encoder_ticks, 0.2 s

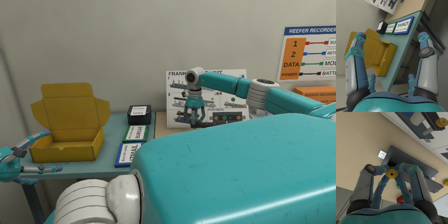R joints 89 25 -64 42 -97 94 -23, 619 -154 81, 1 0 -100, -55 -83 0, 20, tips 0 -17 123, 17 0 122, 0 17 122, -17 0 122. L joints 2 42 48 123 -82 88 -129, 373 426 182, 69 -62 -37, -71 -68 -19, 126, tips 0 73 123, 73 0 123, 0 -73 123, -73 0 123. Torso joints 400. Base. Camera -232 238 532, 88 -27 -40, -31 -95 -3
3061,2333,1314,2526,948,3122,1792,20,0,-17,123,17,0,122,0,17,122,-17,0,122,2066,2524,2590,3448,1116,3046,583,126,0,73,123,73,0,123,0,-73,123,-73,0,123,400,0,0,2048

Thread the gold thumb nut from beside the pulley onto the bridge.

3060,2332,1317,2527,944,3124,2111,5,0,-6,118,4,-3,116,0,6,117,-3,-3,115,2067,2524,2590,3449,1116,3046,584,126,0,73,123,73,0,123,0,-73,123,-73,0,123,400,0,0,2048
